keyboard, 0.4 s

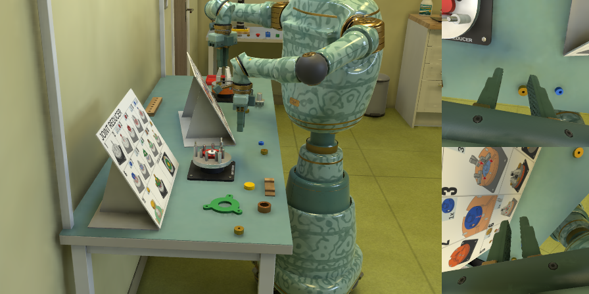R 14 458 1997, 0 100 1, 74 -1 67, 15. L 78 602 1685, 0 100 -1, 14 1 99, 36. Base. Camera 1538, 1 37 93, 100 -2 0

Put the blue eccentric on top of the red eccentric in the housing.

L> d68 f30 w90 e3 j1
